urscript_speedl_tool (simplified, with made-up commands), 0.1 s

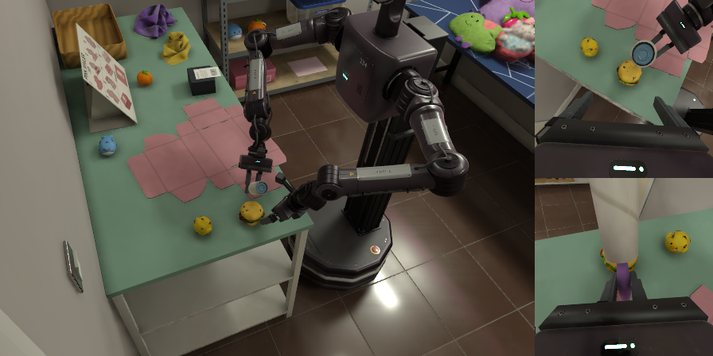R -8 1168 974, -12 73 -67, -97 -24 -8, 21. L 70 1070 816, -43 82 38, 65 0 76, 110. Base. Camera 2015, 3 75 66, 100 -4 0

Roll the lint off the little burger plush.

right: speedl(in_tool([0.060, -0.135, 0.037, 0.71, -0.02, 1.61]), a=5)
right: rq_move(254)
left: speedl(in_tool([0.000, 0.000, 0.000, 0.00, 0.00, 0.00]), a=5)
left: rq_move(0)
set_base([0.000, 0.000, 0.00])
